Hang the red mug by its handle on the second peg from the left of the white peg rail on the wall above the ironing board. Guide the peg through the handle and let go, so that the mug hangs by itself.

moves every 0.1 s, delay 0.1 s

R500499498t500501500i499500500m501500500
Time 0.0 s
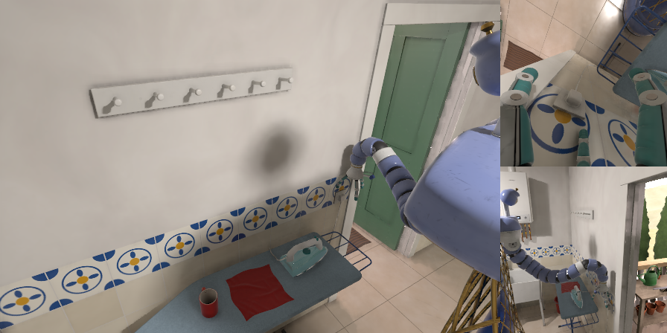C528 R644727599500600500413500451142t500418647i571541647m429541647e665664537

R496499494501502501500t500512500i490494500m510494500
R491499487503506502500e520508492
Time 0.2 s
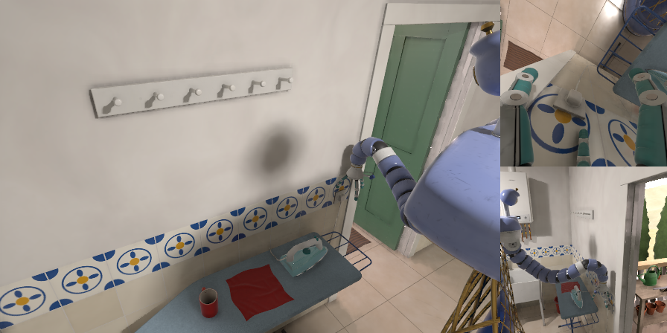C528 R643727598500600500412500452141t500421647i568539647m432539647e666665537

R483498476506511504500i494496500m506496500e534511485
R476498466507515506500t500507502i489494503m511494503e540512481
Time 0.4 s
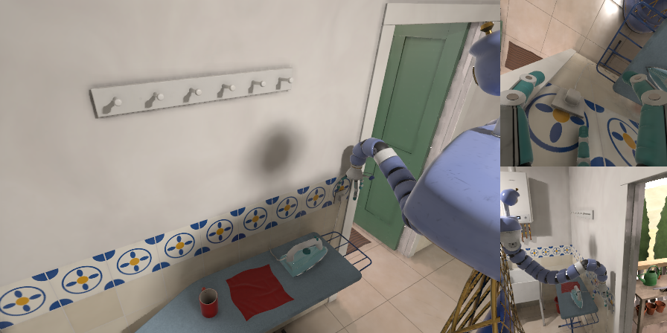C528 R642727596499600503410500456125t500430647i561535647m439535647e670666535

R467498457507519508500t500499500i498499500m502499500e536511478
R461498450506522509500t500499499
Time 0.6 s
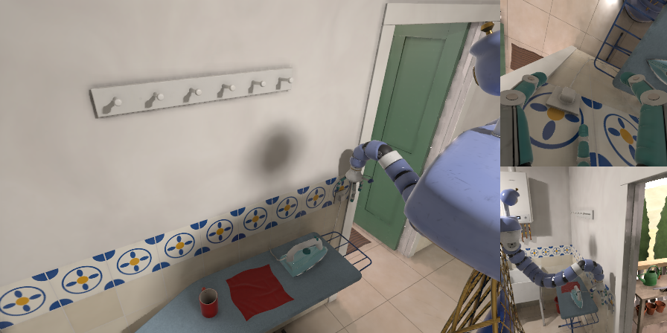C528 R638727592497600507407500462118t500432648i558533648m442533648e674667533

R455497447505524511500t500499499i504502498m496502498
R450497443504526512500t500514501i483490500m517490500
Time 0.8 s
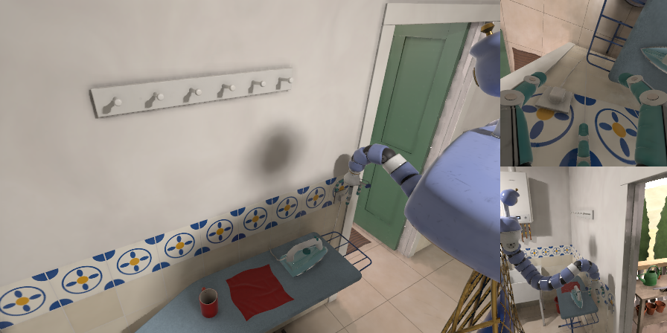C528 R630726582492599513403496478121t500430647i559534647m441534647e681669527

R445495441503527513500t500501500i501501499m499501499
R441495440502528513500i503502499m497502499
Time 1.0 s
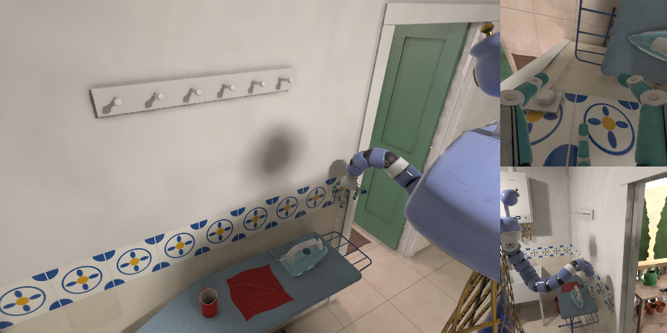C528 R621726573489598517401490492102t500438648i550529648m450529648e682669524

R439494441501528513500
R438493443500528513500
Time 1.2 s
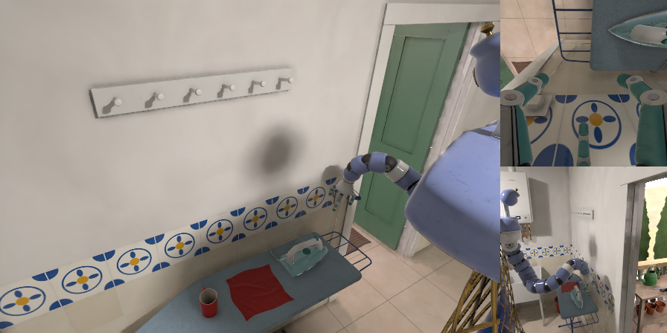C528 R611725563485597521402483508118t500432647i558533647m442533647e680670521

R437491444499527513500e467507489
R436490446498527512500
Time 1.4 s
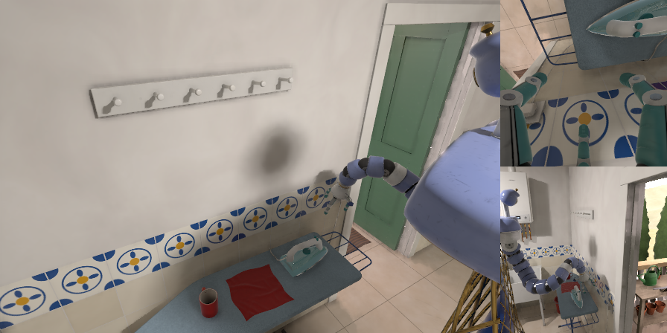C528 R601724554482595524405477523120t500432647i559534647m441534647e675672519

R435490447497526512500
R433490448497526512500
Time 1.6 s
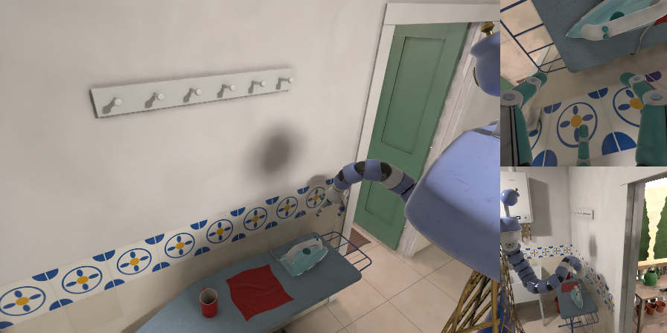C528 R591723546480595526412471537120t500431647i559534647m441534647e667673518

R433490448496526512500e440513486
R433490449496526511500e435511483
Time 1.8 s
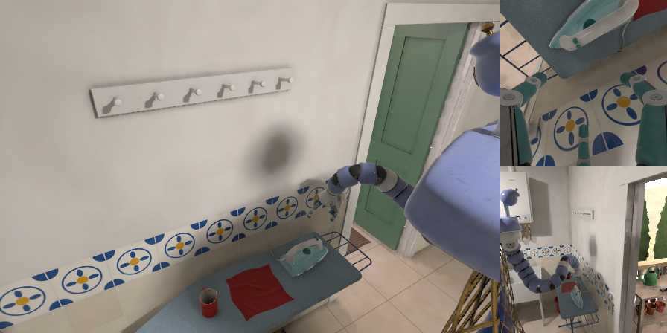C528 R580721537477594527420466550120t500431647i559534647m441534647e658675515

R433490451495526510500e434507481
R434490452495525510500e435499481
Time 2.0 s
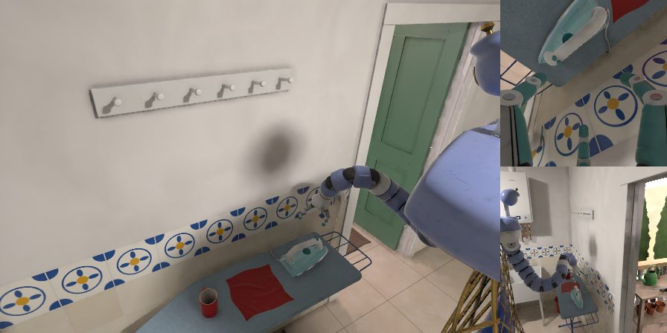C528 R569720530476593528431463562120t500431647i559534647m441534647e647677512

R437490455495524509500e438492481
R439491456495523509500e441488480
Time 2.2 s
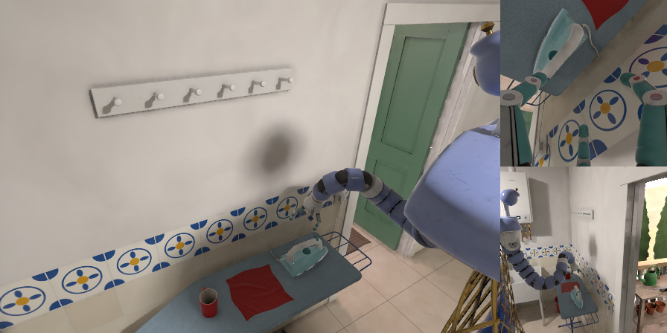C528 R559718522475593529442462572120t500431647i559534647m441534647e636676509

R440491457494522508500e441489478
R441491458494522508500e442490475
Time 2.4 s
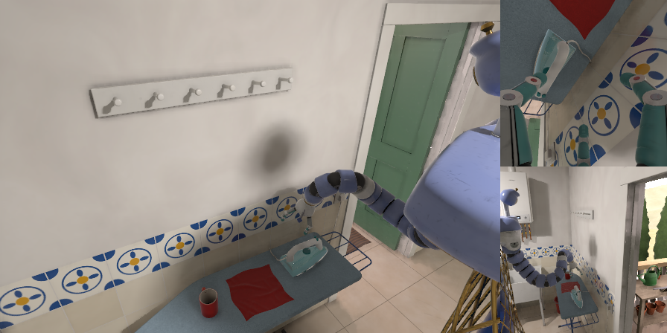C528 R549717516475592529454462580120t500431647i559534647m441534647e627674505

R442491459494522508500
R442491461494522507500
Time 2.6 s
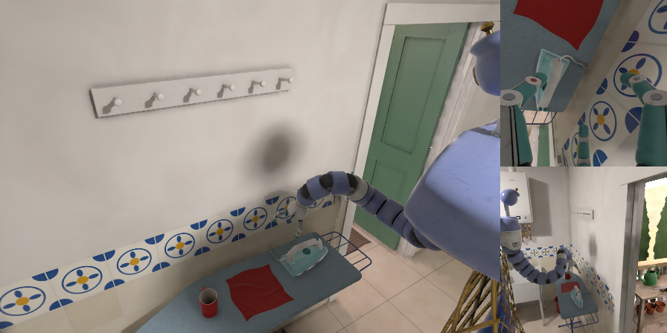C528 R539716509475593528466464587120t500431647i559534647m441534647e617673501

R443491461494522507500
R443491463493522507500
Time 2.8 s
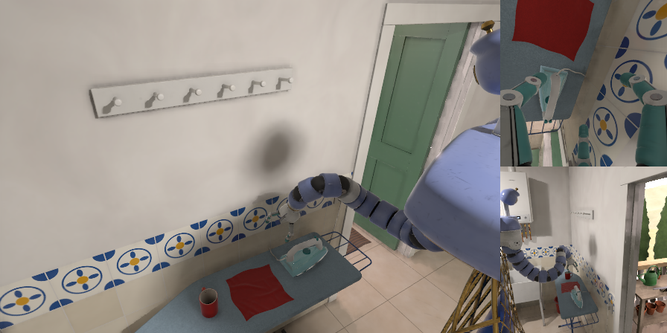C528 R530715503475593528478467592120t500431647i559534647m441534647e607672495

R442491462493522507500
R441491462493523507500e444489455
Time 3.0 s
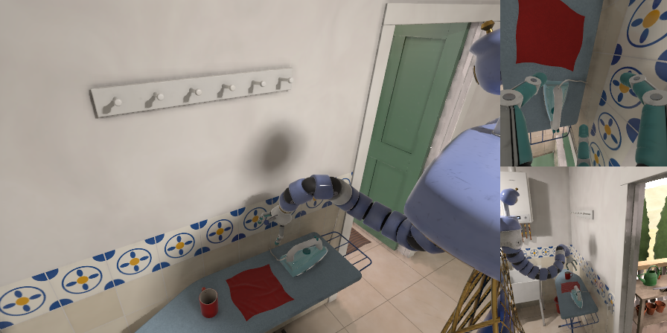C528 R521713497475593527492470595120t500431647i559534647m441534647e598670489

R439491461493524507500
R437490460493526508500
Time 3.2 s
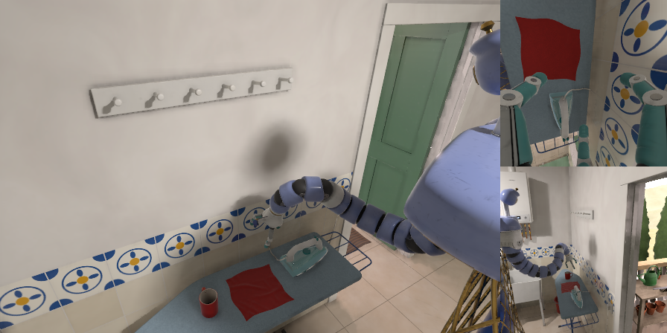C528 R511712491476594526505475597120t500431647i559534647m441534647e589669481

R437489460492527508500
R442493462493526507500
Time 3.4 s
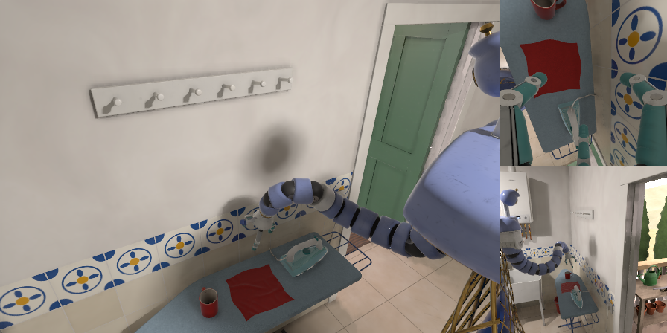C528 R500711485476594525521480596121t500431647i559534647m441534647e578667471

R446493464493525507500
R451495467494523506500
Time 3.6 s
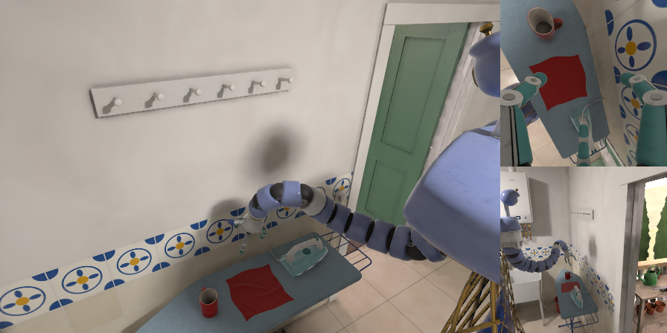C528 R491710479477594524535486592121t500431647i559534647m441534647e569665460

R454494470494522506500
R457496471494522506500e460482451
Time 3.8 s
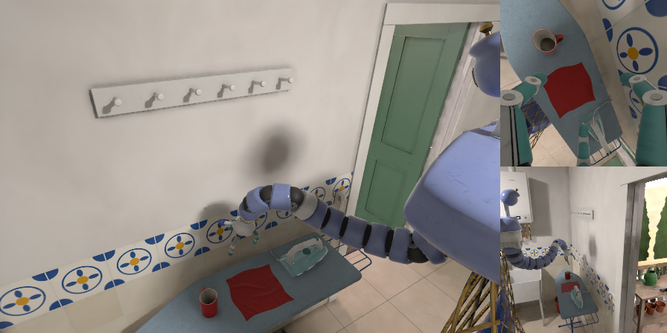C528 R485709475477595523545489589121t500431647i559534647m441534647e565663455

R459496472494523506500e460484459
R457497472494524506500e460483464
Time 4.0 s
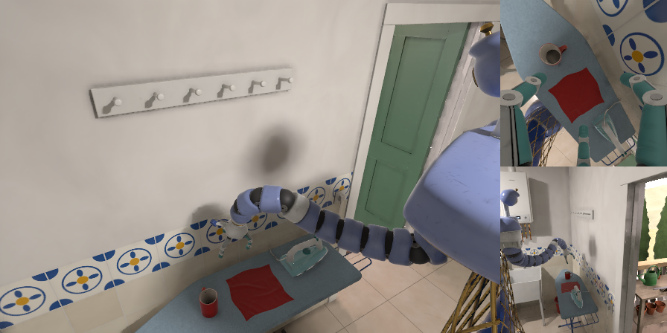C528 R476709469478595522559495581121t500431647i559534647m441534647e555658443

R455496471493525506500e459476468
R458496472493525506500e462472473
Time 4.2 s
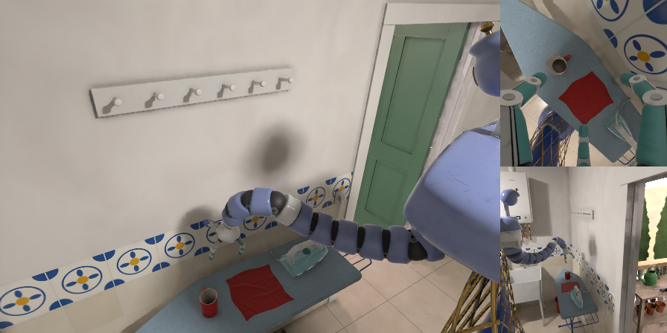C528 R469709464478595521570500572121t500431647i559534647m441534647e548654436

R462496474493524506500e467472482
R470495480495519505500e475475489
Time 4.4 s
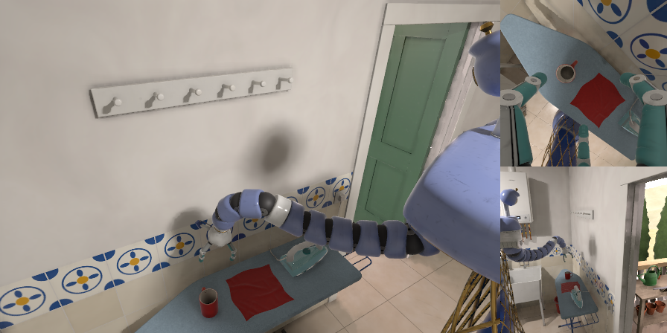C528 R462709459479596520579505561121t500431647i559534647m441534647e542649432

R479497486496515504500e483478493
R488496493e492485496
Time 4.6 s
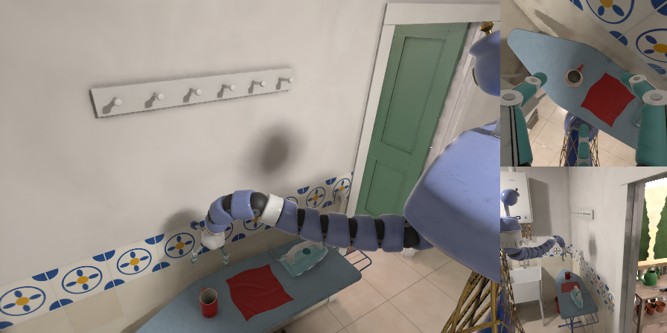C528 R457709455479596520584508553121t500431647i559534647m441534647e538645430

Re497494499
R499497499
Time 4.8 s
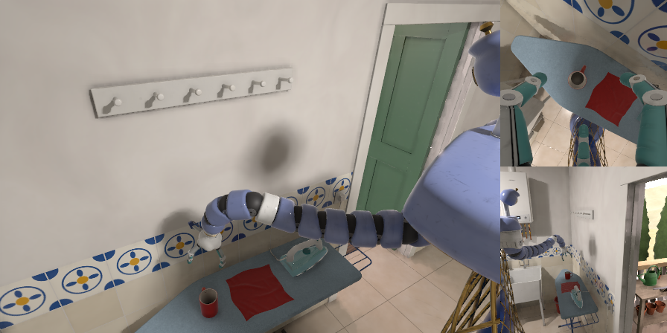C528 R456708455479596520586509550121t500431647i559534647m441534647e537643430

hold
hold
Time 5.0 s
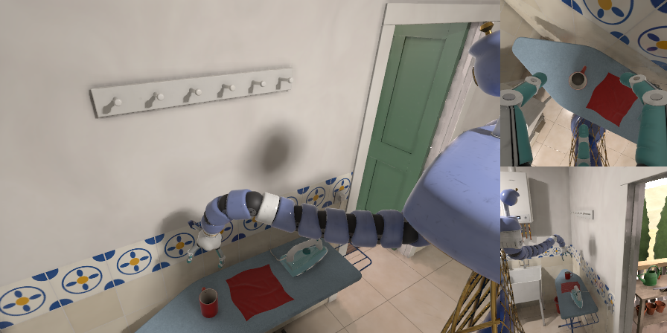C528 R456708455479596520586509550121t500431647i559534647m441534647e537643430

R501499500
hold
R502498499
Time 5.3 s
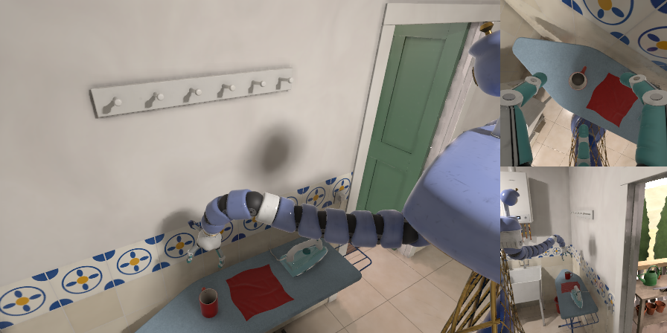C528 R456708455478596519586509550121t500431647i559534647m441534647e537643430

R502497499
hold
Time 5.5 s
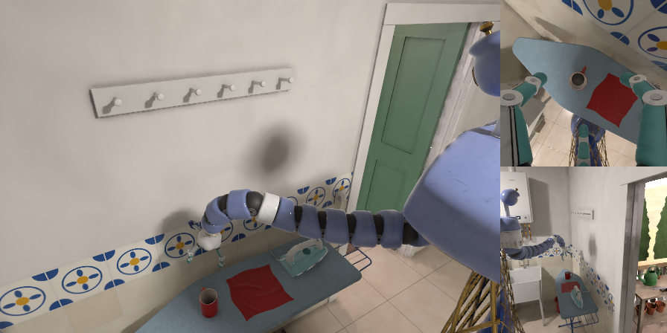C528 R456708455478596519586509550121t500431647i559534647m441534647e537643430

hold
hold
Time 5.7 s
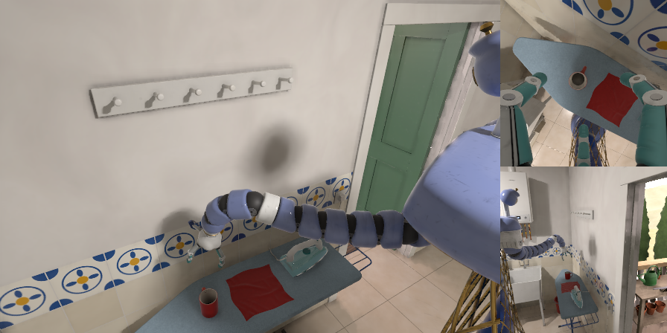C528 R456708455478596519586509550121t500431647i559534647m441534647e537643430

hold
R502502500
R502507499e500508500
R502514499e500515500
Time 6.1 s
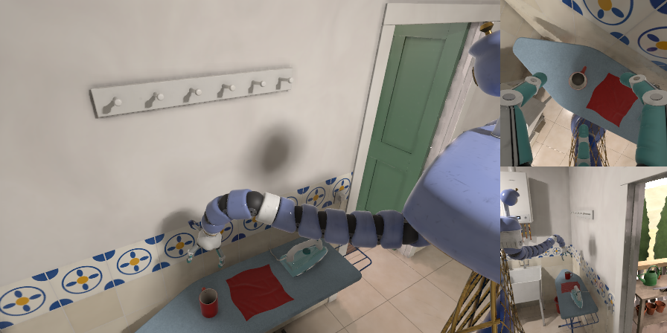C528 R456708455478596519586509550121t500431647i559534647m441534647e537643430

R501521499e500521500
R501528500e500526500
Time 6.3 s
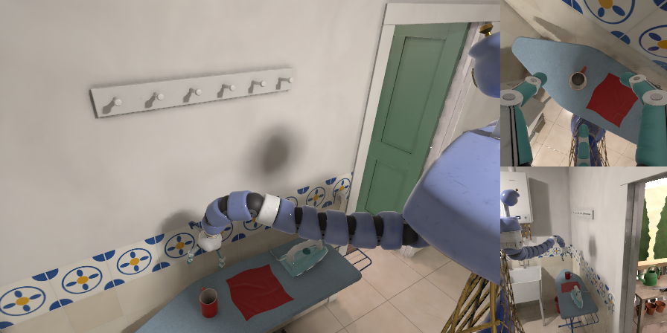C528 R457711455478596519586509550121t500431647i559534647m441534647e537647430

R501529500e500528500
R501531499e500530500
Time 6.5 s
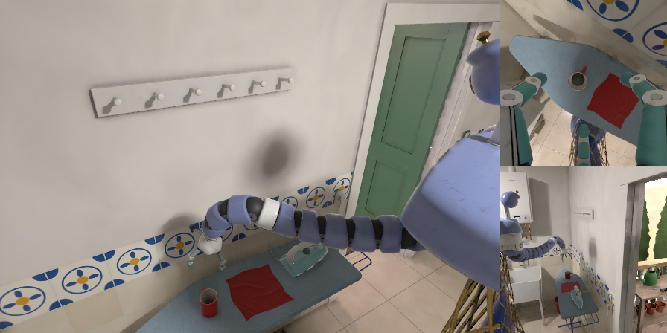C528 R456715455478596519586509550121t500431647i559534647m441534647e537649430

R501527499e500529500
R502528500e500529500
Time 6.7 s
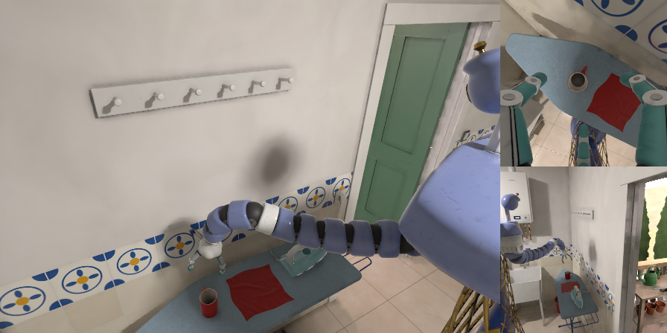C528 R456721455478596519586509550121t500431647i559534647m441534647e537657430

R502527500e500529500
R502528499e500529500
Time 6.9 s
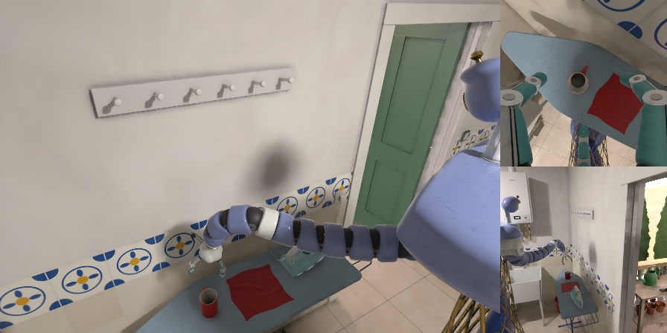C528 R456725455478596519586509550121t500431647i559534647m441534647e537659430

R501526500e500527501
R501526500e500527501
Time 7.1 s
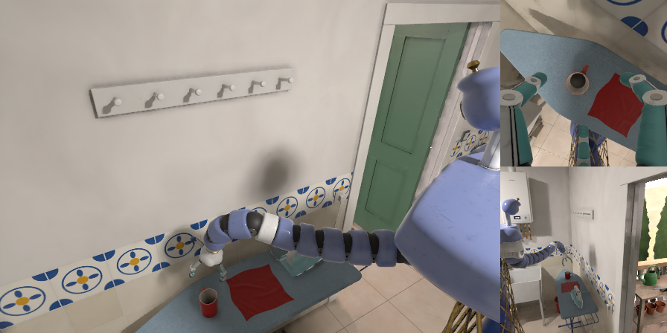C528 R457731455478596519586509550121t500431647i559534647m441534647e538666430

R501526500e500527500
R501528499e500529500
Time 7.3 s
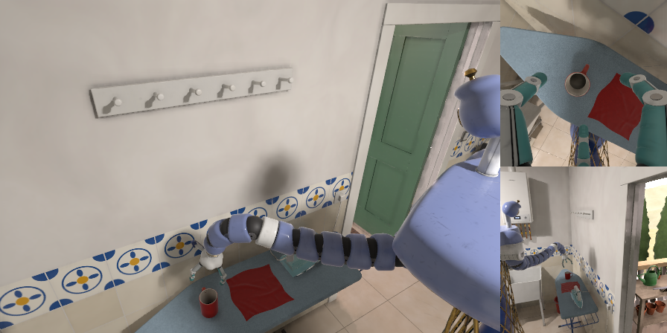C528 R457735455478596519586509550121t500431647i559534647m441534647e537671430

R501528499e500529500
R501528499e500529500
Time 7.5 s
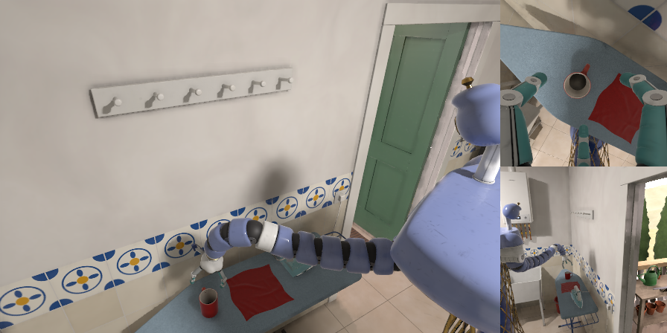C528 R456740455478596519586509550121t500431647i559534647m441534647e537675430

R501528500e500529500
R501528499e500530500
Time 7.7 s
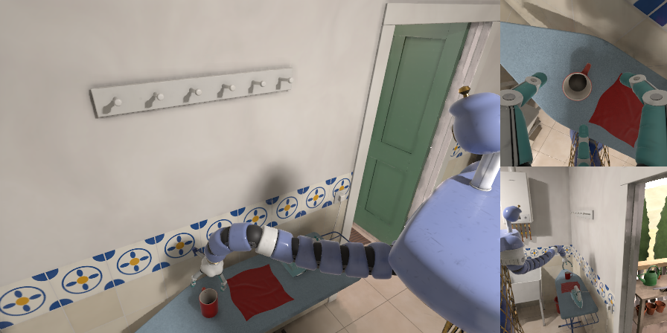C528 R456743455478596519586509550121t500431647i559534647m441534647e537678430

R502526499e500529500
R502521499e500525500
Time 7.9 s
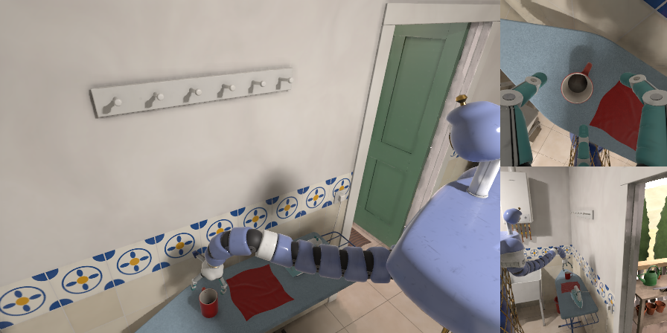C528 R456749455478596519586509550121t500431647i559534647m441534647e537685430

R501513499e500517500
R501506500e499508500
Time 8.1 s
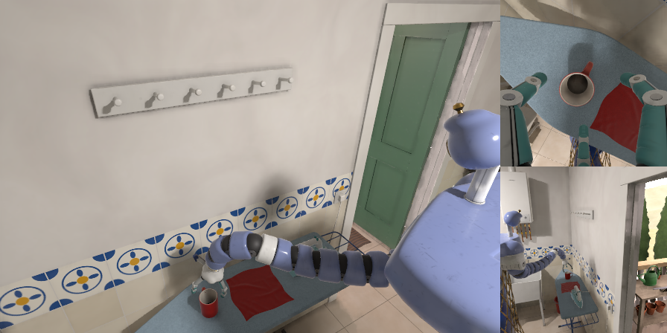C528 R457753455478596519586509550121t500431647i559534647m441534647e538689430

hold
hold
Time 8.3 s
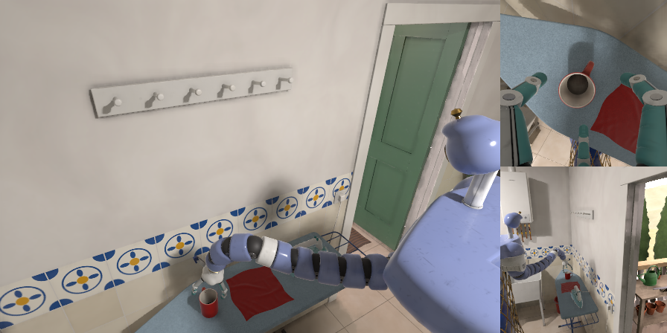C528 R456754455478596519586509550121t500431647i559534647m441534647e537689430

R499509497t500504500i498499500m502499500
R497518494t500507500i490494500m510494500
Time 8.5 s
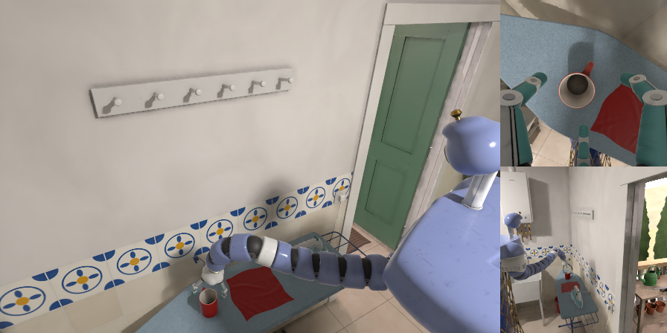C528 R457754455478596519586509550120t500432647i559534647m441534647e537689430

R496529493
R498535493t500503501i497498501m504498501
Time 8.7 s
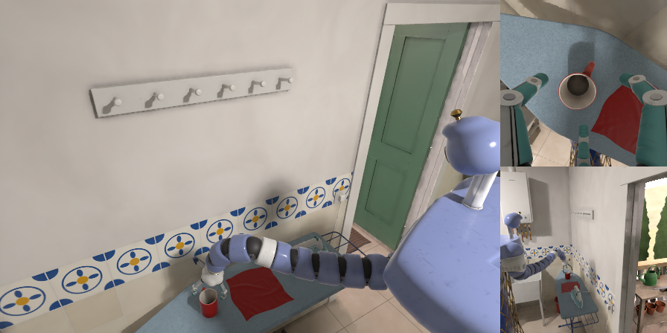C528 R456757454478596520586509550109t500436647i554531647m446531647e536689429

R499535495500500501500t500515500i483490500m517490500
R501532498t500501500i498499500m501499500
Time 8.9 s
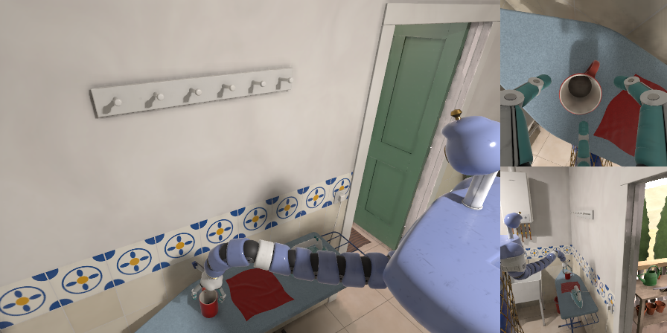C528 R455763453478596519586509550104t500438647i551529647m449529647e536690429

R502525500t500500499i500500499
R501517500t500498499i501501499m499500499
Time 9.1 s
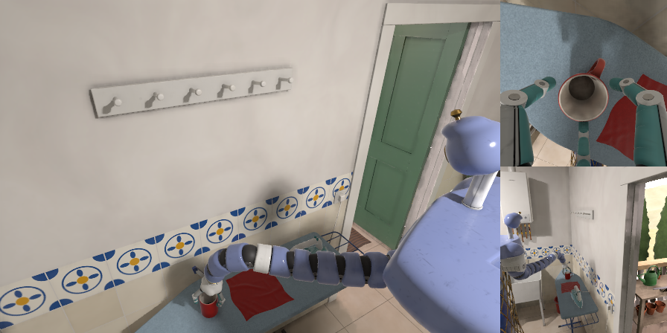C528 R455769453478596520586509550090t500444647i544525647m456526647e536693429

R501510499i503502500m497502500
Rt500501500
